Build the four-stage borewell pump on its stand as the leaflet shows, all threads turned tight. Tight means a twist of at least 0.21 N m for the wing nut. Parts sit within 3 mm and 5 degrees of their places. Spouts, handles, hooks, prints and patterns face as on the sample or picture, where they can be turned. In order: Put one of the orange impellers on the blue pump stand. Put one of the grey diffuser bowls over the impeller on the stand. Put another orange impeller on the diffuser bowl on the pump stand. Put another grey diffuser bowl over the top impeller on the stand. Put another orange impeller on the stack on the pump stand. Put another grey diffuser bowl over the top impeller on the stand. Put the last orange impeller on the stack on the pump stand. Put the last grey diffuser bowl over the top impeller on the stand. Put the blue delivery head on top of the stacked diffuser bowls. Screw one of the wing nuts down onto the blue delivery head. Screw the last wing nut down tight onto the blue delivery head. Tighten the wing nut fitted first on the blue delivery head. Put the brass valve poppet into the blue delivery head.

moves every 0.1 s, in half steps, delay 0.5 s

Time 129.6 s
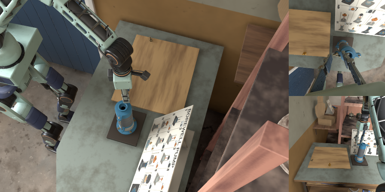C564 R475752376499600500515500401039e409652424

R500500500502394500500
R500500500502394500500
R500500498500394500500
R500500500500396500500
R500500500500396500500
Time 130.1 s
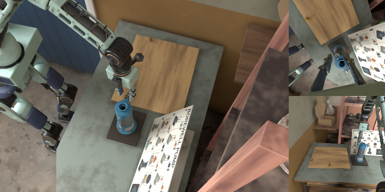C564 R475752376499600499591500458039e405650418

R500500500500396500500
R500500500500394500500
R500500500500396500500
R500500500500396500500
R500500500500396500500
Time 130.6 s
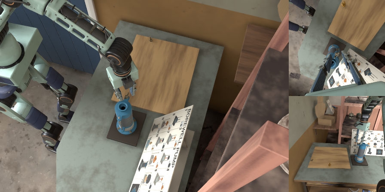C564 R475752376499600500585501553040e403649411

R500500500500396500500
R500500500500394500500
R500500500500394500500
R500500500500396500500
R500500500500396500500
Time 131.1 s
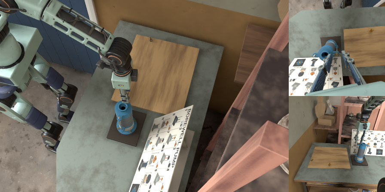C564 R475753376499600499501501600040e400648405

R498500500500396500500
R498502500500394500500
R500502500500396500500
R500500500500396500500
R500498500500396500500
